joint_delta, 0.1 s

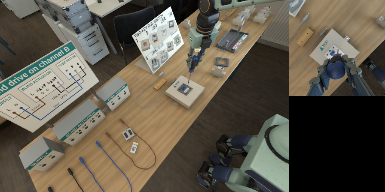R joints -17 20 -35 101 12 59 12, 501 -95 243, 6 -2 -100, -55 -83 -2, 31. Torso joints 407. Base. Camera 284 413 743, 45 -34 -83, -72 -68 -12

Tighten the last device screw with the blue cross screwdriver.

R548493547496503505209495 B500500500
